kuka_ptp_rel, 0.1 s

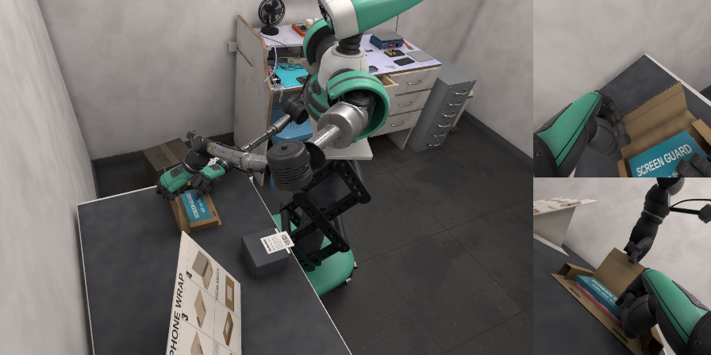R joints 14 0 -44 72 -45 9 53, 471 176 28, 49 56 -67, 44 50 75, 0, tips 21 44 80, 17 48 125, 6 43 75, -10 41 66, -22 38 59. L joints 91 54 -113 102 41 -60 92, 539 251 107, 3 -1 -100, -93 -37 -2, 0, tips 18 -40 100, 19 -57 101, 7 -44 68, -10 -40 62, -21 -40 56. Torso joints 347. Base. Camera 336 1066 995, -8 -72 -69, -100 3 9

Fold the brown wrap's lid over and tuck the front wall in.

R: PTP_REL {A1 0.03, A2 -0.02, A3 0.01, A4 -0.05, A5 0.00, A6 0.01, A7 0.00}
L: PTP_REL {A1 -0.03, A2 -0.02, A3 0.02, A4 -0.05, A5 0.02, A6 0.01, A7 -0.03}
L: SET_thumb({thumb_x 0.0, thumb_y -1.4, thumb_z 0.1})
L: SET_index({index_x 0.1, index_y 1.3, index_z 0.5})
L: SET_middle({middle_x 0.0, middle_y 0.0, middle_z -1.8})
L: SET_ring({ring_x 0.1, ring_y 0.1, ring_z -1.7})
